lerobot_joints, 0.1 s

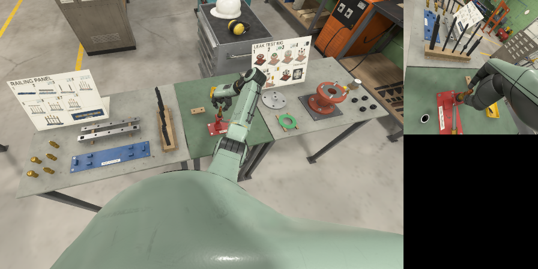R joints 35 40 63 37 -96 -77, 661 -261 1061, 0 -1 -100, 67 74 0, 9, tips 19 37 148, 21 76 150, 8 52 90, -13 48 79. Torso joints 826. Base. Camera 95 -16 1791, 50 -13 -86, -24 -97 0
{"j1.pos": 35.4, "j2.pos": 39.5, "j3.pos": 63.4, "j4.pos": 36.8, "j5.pos": -96.1, "j6.pos": -77.1, "grip.pos": 7, "thumb_x.pos": 19.4, "thumb_y.pos": 36.6, "thumb_z.pos": 148.2, "index_x.pos": 21.0, "index_y.pos": 76.4, "index_z.pos": 149.9, "middle_x.pos": 8.1, "middle_y.pos": 52.1, "middle_z.pos": 89.6, "ring_x.pos": -13.4, "ring_y.pos": 48.3, "ring_z.pos": 79.3, "t1.pos": 826.2, "forward.pos": 0.0, "left.pos": 0.0, "turn_left.pos": 0.0}

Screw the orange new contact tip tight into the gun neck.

{"j1.pos": 35.4, "j2.pos": 39.5, "j3.pos": 63.4, "j4.pos": 36.8, "j5.pos": -96.0, "j6.pos": -76.9, "grip.pos": 4, "thumb_x.pos": 19.4, "thumb_y.pos": 39.6, "thumb_z.pos": 148.2, "index_x.pos": 21.0, "index_y.pos": 72.9, "index_z.pos": 149.9, "middle_x.pos": 8.0, "middle_y.pos": 52.2, "middle_z.pos": 89.1, "ring_x.pos": -13.6, "ring_y.pos": 48.1, "ring_z.pos": 79.4, "t1.pos": 826.2, "forward.pos": -0.2, "left.pos": 0.0, "turn_left.pos": 0.0}
